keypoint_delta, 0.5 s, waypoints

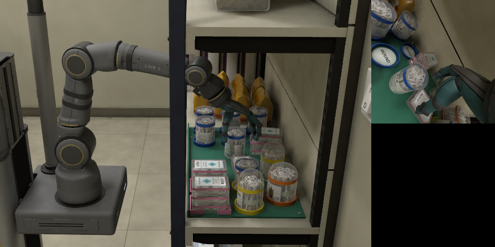R 148 555 1177, 7 98 -18, 98 -4 18, 70, tips 13 -3 104, 18 80 106, 3 81 105. Base. Camera 631, 0 40 92, 100 0 0

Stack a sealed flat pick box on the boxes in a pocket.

R512532470482498511494504493t500500500i500501500m500501500 B500500500
